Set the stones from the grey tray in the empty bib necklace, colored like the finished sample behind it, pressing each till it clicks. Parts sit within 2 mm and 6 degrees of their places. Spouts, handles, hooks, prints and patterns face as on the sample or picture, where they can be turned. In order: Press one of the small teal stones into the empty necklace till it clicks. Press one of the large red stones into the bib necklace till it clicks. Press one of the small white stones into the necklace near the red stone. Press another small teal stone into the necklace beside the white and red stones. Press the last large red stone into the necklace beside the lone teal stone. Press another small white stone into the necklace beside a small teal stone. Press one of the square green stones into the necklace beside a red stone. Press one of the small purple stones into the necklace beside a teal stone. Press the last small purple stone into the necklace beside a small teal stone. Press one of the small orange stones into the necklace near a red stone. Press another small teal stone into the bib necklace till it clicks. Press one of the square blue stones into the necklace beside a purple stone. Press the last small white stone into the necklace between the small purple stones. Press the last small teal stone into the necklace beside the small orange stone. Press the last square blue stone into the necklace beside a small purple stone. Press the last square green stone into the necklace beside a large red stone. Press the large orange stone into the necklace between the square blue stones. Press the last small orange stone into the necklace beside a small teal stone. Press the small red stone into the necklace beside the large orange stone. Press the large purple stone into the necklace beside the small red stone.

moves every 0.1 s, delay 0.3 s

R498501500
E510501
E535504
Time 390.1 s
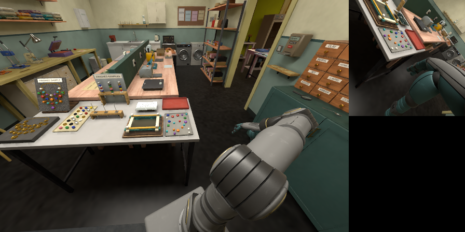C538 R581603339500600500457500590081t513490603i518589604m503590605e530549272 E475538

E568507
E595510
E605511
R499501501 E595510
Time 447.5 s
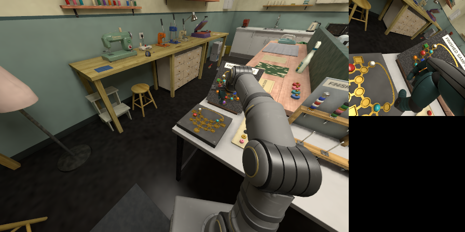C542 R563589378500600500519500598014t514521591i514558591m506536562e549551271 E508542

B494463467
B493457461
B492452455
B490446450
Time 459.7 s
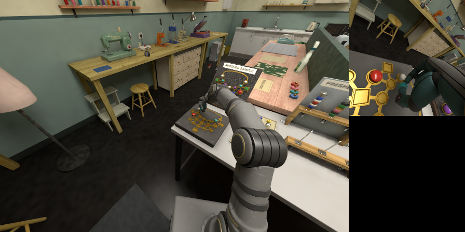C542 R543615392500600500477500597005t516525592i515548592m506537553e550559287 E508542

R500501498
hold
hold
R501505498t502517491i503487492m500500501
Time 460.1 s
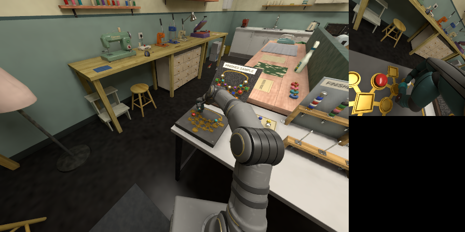C542 R541617393500600500472500596005t516525592i515548592m506537553e551559288 E508542

R500510498t503523485i505481486
R500511498t503524485
R500509498i505480485
R501508498t503524484m500501499
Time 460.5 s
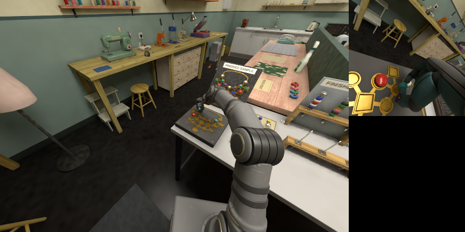C542 R541617393500600500472500596005t516525592i515549592m506537553e551560288 E508542

R501509498500500499500
R500511498
R500515498
R500516498
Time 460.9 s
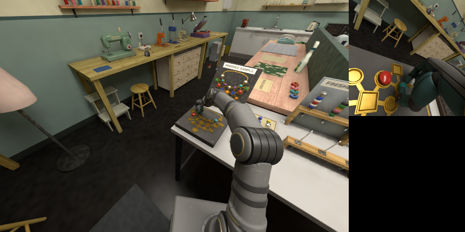C542 R541621393500600500472500596005t516525592i515548592m506538553e551560288 E508542

hold
hold
R500514498t502523487
hold
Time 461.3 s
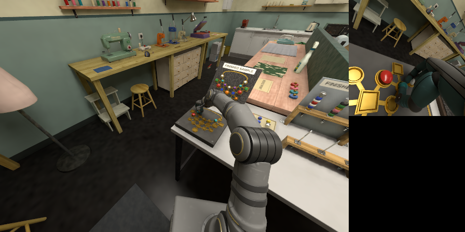C542 R541621394500600501472499596006t516525591i515549591m506538553e551560290 E508542

R500511498t500513494i502488494
R500505498t501500500i500499500
R499501498t500499500i499501500
R499499497t499498500i497502500
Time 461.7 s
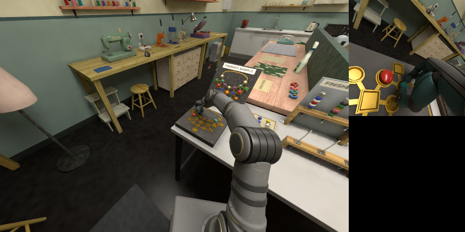C542 R541621394501600501472499596006t516525590i517549591m506538553e551560290 E508542

R500496497t500499500i499501500
R500492497t500498500i499502500
R501485497500502500500t499493501i499509500m500499504
R502476495500507500500t498493500i498510500m500498506
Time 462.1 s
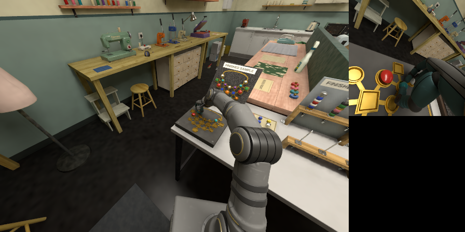C543 R541621393501600500472500596008t516524590i515550591m506538553e551560288 E508542

R505465491500512500500t499496500m500498506
R510456484500514500500t499499500m500500505
R513452479501514500500i500501500m500500504
R516453475501514500500
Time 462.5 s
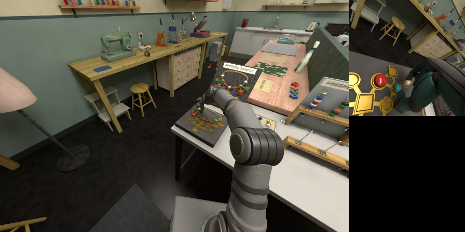C543 R542612392501600500480500598018t514517590i514559591m506536558e549558285 E508542

R515459477500513500500t500501500
R512467481499511500500
R508478487499507500500
R505489492500504500500
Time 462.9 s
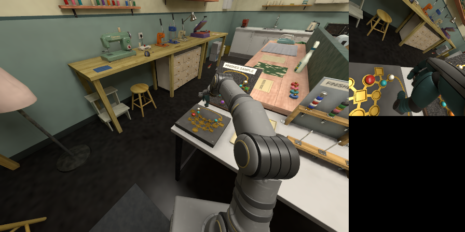C542 R547595384500600501498499600018t514517591i514560591m506536562e547553276 E508542

hold
hold
hold
hold
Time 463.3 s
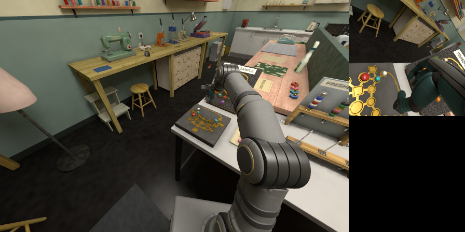C542 R549589381500600500505500600018t514518591i514560591m506536562e547552274 E508542

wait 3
B500498499
R500501498 B499493494
B498486487
R502501498 B496478480
B495470474
B494463468
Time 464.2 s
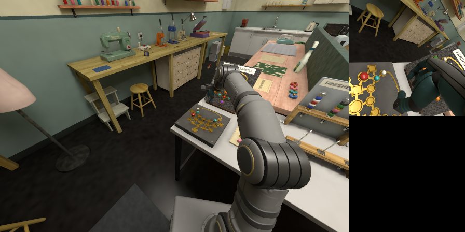C543 R549589381500600500505500600018t514518591i514560591m506536562e549552274 E508542

B493457462
B491451457
B490446452
B489441448
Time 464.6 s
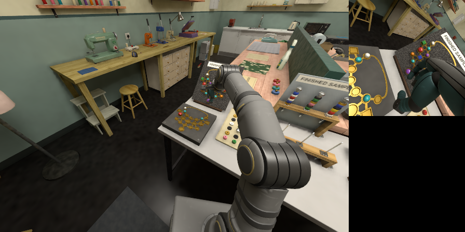C543 R549589381500600500505500600018t514518591i514560591m506536562e550552273 E508542

B488437444
B487434442
B486432440
B486430438
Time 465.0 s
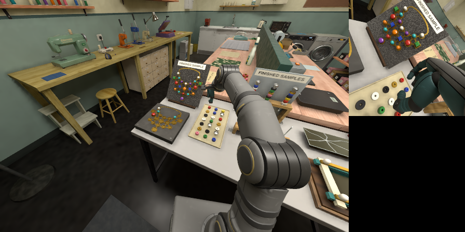C543 R549589381500600500505500600018t514518591i514560591m506536562e552552273 E508542

B486429437
B486430437
B486431438
B486432440
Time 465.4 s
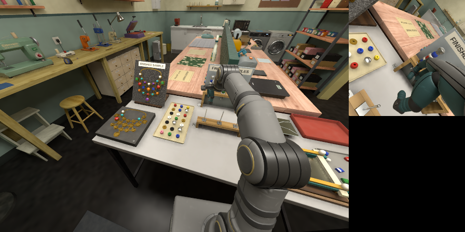C543 R549589381500600500505500600018t514518591i514560591m506536562e552552273 E508542

B487435443
B488439446
B490443449
B491448454
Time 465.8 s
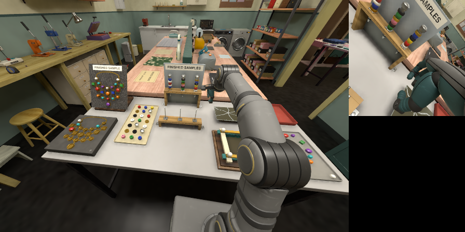C543 R549589381500600500505500600018t514518591i514560591m506536562e551552273 E508542

B491453459
B492459464
B494466470
B496474476
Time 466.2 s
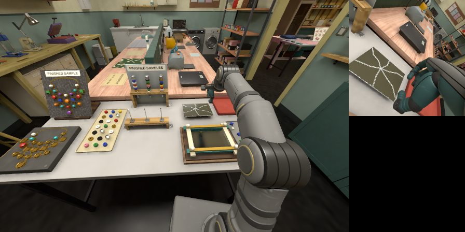C543 R549589381500600500505500600018t514518591i514560591m506536562e547552274 E508542

B497481483
B498488489
hold
hold
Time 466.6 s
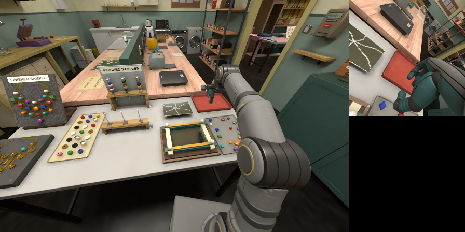C542 R549589381500600500505500600018t514518591i514560591m506536562e548552274 E508542

hold
hold
hold
R506509499500505500500
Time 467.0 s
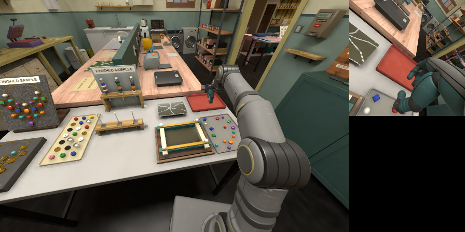C542 R549589381500600500505500600018t514518591i514560591m506536562e547552274 E508542

R513518500500510500500
R522529502500514501500
R529535503500516500500
R534540504500518500500
